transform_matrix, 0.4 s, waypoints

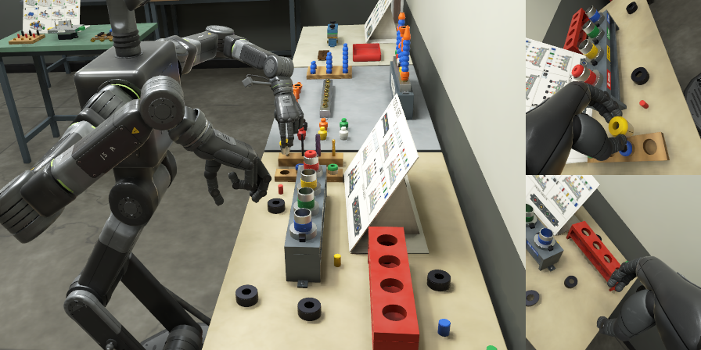R 331 -449 342, 0 0 -100, 94 34 0, 48, tips 15 15 124, 24 78 125, 6 79 126, -10 41 66, -21 39 60. L 334 236 139, 1 0 -100, -33 94 0, 25, tips 15 -26 124, 25 -66 126, 6 -66 125, -10 -42 56, -22 -42 51. Base. Camera 531 -1297 832, -16 87 -46, 99 14 -7
right matrix: -0.345 0.939 -0.003 0.331 0.939 0.345 0.002 -0.449 0.003 -0.002 -1.000 0.342; gripper: 0.048; thumb: 0.015 0.015 0.124; index: 0.024 0.078 0.125; middle: 0.006 0.079 0.126; ring: -0.010 0.041 0.066; little: -0.021 0.039 0.060
left matrix: -0.944 -0.330 0.005 0.334 -0.330 0.944 0.002 0.236 -0.005 0.000 -1.000 0.139; gripper: 0.025; thumb: 0.015 -0.026 0.124; index: 0.025 -0.066 0.126; middle: 0.006 -0.066 0.125; ring: -0.010 -0.042 0.056; little: -0.022 -0.042 0.051
base: 0.000 0.000 0.000

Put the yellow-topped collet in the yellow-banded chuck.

right matrix: -0.345 0.939 -0.003 0.331 0.939 0.345 0.003 -0.449 0.004 -0.002 -1.000 0.342; middle: 0.006 0.078 0.126; little: -0.021 0.039 0.059
left matrix: -0.944 -0.330 0.002 0.362 -0.330 0.944 0.002 0.160 -0.003 0.001 -1.000 0.204; gripper: 0.010; thumb: 0.016 -0.043 0.120; index: 0.023 -0.057 0.124; middle: 0.006 -0.059 0.123; ring: -0.010 -0.043 0.056; little: -0.021 -0.041 0.051
